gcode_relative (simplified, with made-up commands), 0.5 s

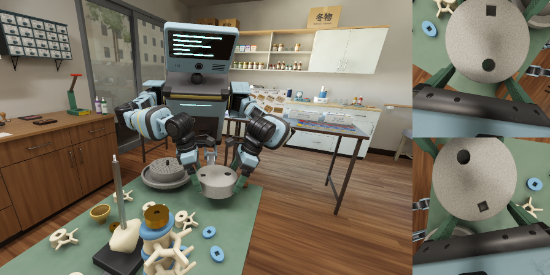R 601 39 88, -2 33 -94, 100 2 -1, 110. L 600 167 88, -2 -34 -94, -100 0 2, 110. Base. Camera 1183 54 449, -94 1 -33, -1 100 4

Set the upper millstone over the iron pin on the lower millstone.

T1 G91 G1 X-14.4 Y-27.7 Z31.2 A0.4 B0.0 C11.1 S110.0
T2 G91 G1 X-33.3 Y-30.6 Z30.4 A0.6 B0.0 C11.4 S110.0
